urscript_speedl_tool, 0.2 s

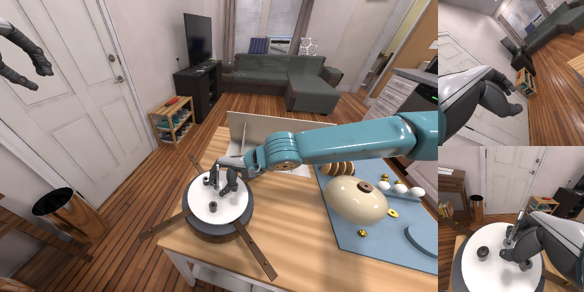R -3 378 268, -36 90 -25, -56 1 83, 30, tips 15 24 124, 22 69 125, 4 69 125. L -387 80 334, -1 94 34, 5 34 -94, 33, tips 15 -23 124, 21 -71 125, 4 -71 125. Base. Head 0 39. Camera 544, 0 63 78, 100 0 0

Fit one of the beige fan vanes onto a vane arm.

speedl(in_tool([-0.003, 0.005, -0.003, 0.36, -0.02, -0.82]), a=5) # right
rq_move(176) # right
set_thumb([0.000, 0.000, 0.000]) # right
set_index([0.000, 0.000, 0.000]) # right
set_middle([0.000, 0.000, 0.000]) # right
speedl(in_tool([0.000, 0.000, 0.000, 0.00, 0.00, 0.00]), a=5) # left
rq_move(168) # left
set_thumb([0.000, 0.000, 0.000]) # left
set_index([0.000, 0.000, 0.000]) # left
set_middle([0.000, 0.000, 0.000]) # left
set_base([0.000, 0.000, 0.00])
set_head([0.00, 0.00])
